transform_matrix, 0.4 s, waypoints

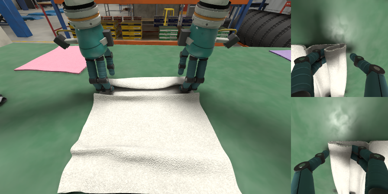R 479 -116 848, 14 4 -99, -99 -2 -14, 53, tips 0 -36 145, 12 35 146, -12 34 146. L 478 110 848, 14 -5 -99, 99 -1 14, 53, tips 0 35 145, 12 -35 146, -12 -34 146. Base. Head 0 43. Camera 191 0 1039, 73 0 -68, 0 -100 0
right matrix: 0.022 -0.990 0.140 0.479 -0.999 -0.016 0.045 -0.116 -0.042 -0.141 -0.989 0.848; gripper: 0.053; thumb: 0.000 -0.036 0.145; index: 0.012 0.035 0.146; middle: -0.012 0.034 0.146
left matrix: 0.017 0.990 0.138 0.478 0.999 -0.010 -0.052 0.110 -0.050 0.139 -0.989 0.848; gripper: 0.053; thumb: 0.000 0.035 0.145; index: 0.012 -0.035 0.146; middle: -0.012 -0.034 0.146
base: 0.000 0.000 0.000
head: 0.000 0.749

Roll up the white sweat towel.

right matrix: 0.016 -1.000 0.001 0.471 -0.999 -0.016 0.045 -0.115 -0.045 -0.002 -0.999 0.851; gripper: 0.052; thumb: 0.000 -0.035 0.145; index: 0.012 0.034 0.146; middle: -0.012 0.035 0.146
left matrix: 0.010 1.000 0.002 0.469 0.999 -0.010 -0.053 0.110 -0.053 0.002 -0.999 0.850; index: 0.012 -0.035 0.147; middle: -0.012 -0.035 0.147
